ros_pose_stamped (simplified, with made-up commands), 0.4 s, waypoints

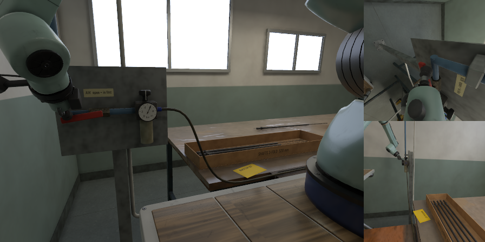R 653 371 291, 71 1 -71, 70 7 71, 40. Camera 138 249 381, 93 -30 -21, -31 -95 -1
pose: {position: {x: 0.6525, y: 0.3707, z: 0.2912}, orientation: {x: 0.627, y: 0.678, z: 0.263, w: 0.279}}
gripper: {position: 0.0400}

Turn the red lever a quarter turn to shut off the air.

pose: {position: {x: 0.6571, y: 0.3455, z: 0.2498}, orientation: {x: 0.629, y: 0.677, z: 0.261, w: 0.279}}
